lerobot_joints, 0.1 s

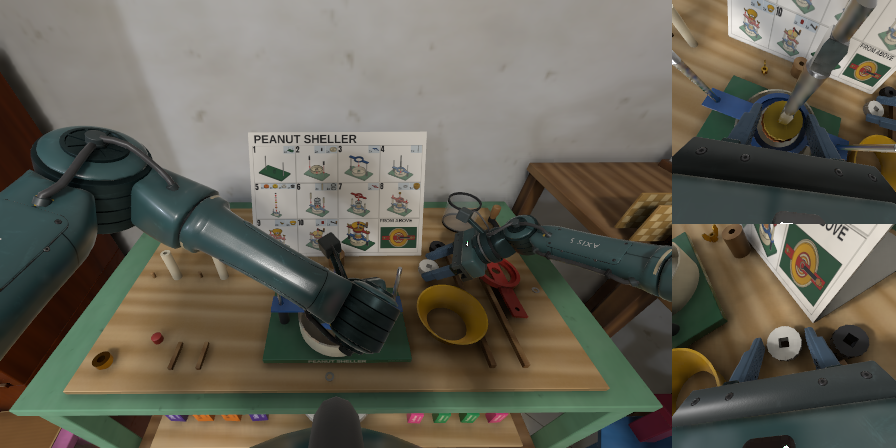R joints 71 46 -99 66 -42 42 -80, 577 -222 31, 25 66 -71, 93 -36 0, 58. L joints 94 4 -115 113 -134 92 128, 435 -2 124, 69 13 -71, 19 -98 0, 60. Torso joints 372. Base. Head 0 40. Camera 114 0 549, 77 0 -64, 0 -100 0
{"right_j1.pos": 71.2, "right_j2.pos": 46.0, "right_j3.pos": -99.1, "right_j4.pos": 65.6, "right_j5.pos": -42.2, "right_j6.pos": 42.5, "right_j7.pos": -79.8, "right_grip.pos": 52, "left_j1.pos": 93.7, "left_j2.pos": 4.1, "left_j3.pos": -115.4, "left_j4.pos": 112.5, "left_j5.pos": -134.3, "left_j6.pos": 91.5, "left_j7.pos": 127.7, "left_grip.pos": 55, "t1.pos": 371.5, "forward.pos": 0.0, "left.pos": 0.0, "turn_left.pos": 0.0, "pan.pos": 0.0, "tilt.pos": 40.0}

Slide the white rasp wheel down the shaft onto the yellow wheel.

{"right_j1.pos": 71.2, "right_j2.pos": 46.1, "right_j3.pos": -99.0, "right_j4.pos": 65.5, "right_j5.pos": -42.2, "right_j6.pos": 42.6, "right_j7.pos": -80.0, "right_grip.pos": 50, "left_j1.pos": 93.7, "left_j2.pos": 4.1, "left_j3.pos": -115.4, "left_j4.pos": 112.5, "left_j5.pos": -134.3, "left_j6.pos": 91.5, "left_j7.pos": 127.7, "left_grip.pos": 55, "t1.pos": 371.5, "forward.pos": -0.1, "left.pos": 0.0, "turn_left.pos": 0.0, "pan.pos": 0.1, "tilt.pos": 40.1}
